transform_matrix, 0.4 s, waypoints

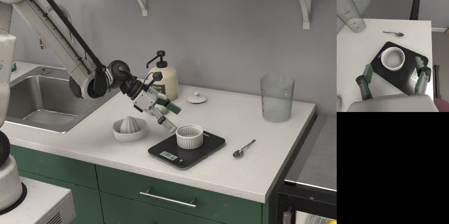R 528 -348 1014, 25 -70 -67, -94 -34 0, 113. Camera -812 -1061 1817, 78 43 -45, 45 -89 -7
matrix: 0.232 -0.939 0.255 0.528 -0.629 -0.344 -0.697 -0.348 0.742 0.001 -0.670 1.014; gripper: 0.113

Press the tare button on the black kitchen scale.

matrix: 0.242 -0.939 0.246 0.460 -0.653 -0.345 -0.675 -0.354 0.718 0.002 -0.696 1.006; gripper: 0.054
